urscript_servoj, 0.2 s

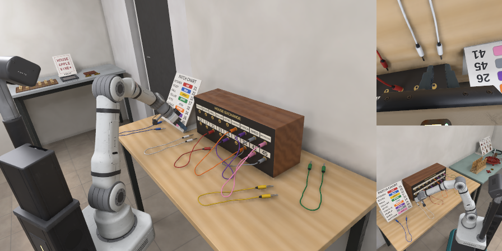R joints -9 18 106 -43 39 78, 639 -5 73, 44 -37 -82, 63 78 0, 24. Torso joints 290. Base. Camera -424 -698 682, 77 48 -43, 48 -87 -11
servoj([-0.1570, 0.3075, 1.8529, -0.7441, 0.6887, 1.3575])
rq_move(200)
set_torso([0.290])
set_base([0.000, 0.000, 0.0000])

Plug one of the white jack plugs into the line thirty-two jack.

servoj([-0.1536, 0.3187, 1.8604, -0.7577, 0.6685, 1.3717])
set_base([0.000, 0.000, -0.0001])
